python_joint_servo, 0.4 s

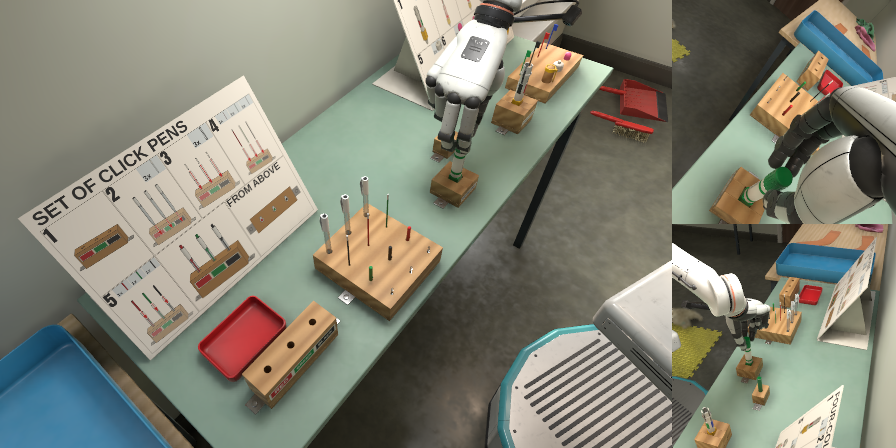R joints -11 20 91 7 97 -144, 545 236 148, -1 0 -100, -43 90 0, 25, tips 20 44 176, 33 89 178, 9 90 178, -14 61 80, -31 59 73. Torso joints 423. Camera 55 743 733, 57 -26 -78, -47 -88 -5
arm.servo_j([-0.194, 0.352, 1.596, 0.130, 1.690, -2.513])
arm.gripper.move(0.025)
arm.move_thumb(0.020, 0.044, 0.176)
arm.move_index(0.033, 0.089, 0.178)
arm.move_middle(0.009, 0.090, 0.178)
arm.move_ring(-0.014, 0.061, 0.080)
arm.move_little(-0.031, 0.059, 0.073)
torso.move(0.423)

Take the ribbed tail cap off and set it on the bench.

arm.servo_j([-0.186, 0.078, 1.950, 0.472, 1.060, -1.788])
arm.gripper.move(0.028)
arm.move_thumb(0.020, 0.042, 0.176)
arm.move_index(0.033, 0.090, 0.178)
arm.move_middle(0.009, 0.092, 0.178)
arm.move_ring(-0.014, 0.058, 0.090)
arm.move_little(-0.031, 0.057, 0.081)
